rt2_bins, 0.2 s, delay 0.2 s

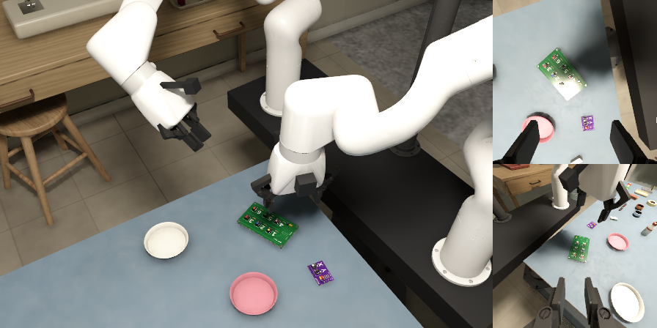R 448 -132 174, -36 68 -64, 85 53 9, 27. L 367 100 140, 0 -5 -100, -94 33 -1, 89. Camera 809 591 941, -38 -57 -73, -83 56 0

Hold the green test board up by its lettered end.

0 129 131 122 134 138 116 195 128 125 114 128 128 157 0
